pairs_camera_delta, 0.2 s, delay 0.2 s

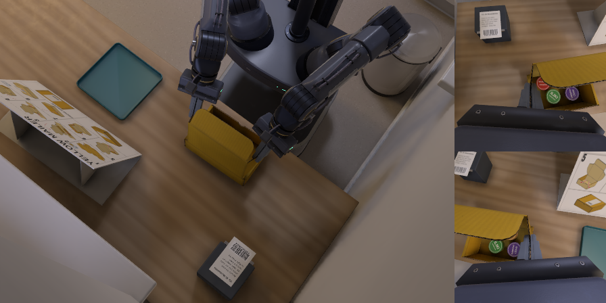R -93 -107 1451, -23 70 67, -93 -36 5, 2. L 85 13 1420, -41 59 70, -65 -72 23, 2. Base. Camera 1513, 5 -32 -95

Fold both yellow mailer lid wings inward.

R: position x=+9 y=+12 z=+1 rotation rx=-5.1 ry=+4.9 rz=+17.3 grip=-2 | L: position x=-14 y=-4 z=+5 rotation rx=-1.1 ry=-9.6 rz=-16.1 grip=-2 | base forward=+0 left=+0 turn_left=+0.0
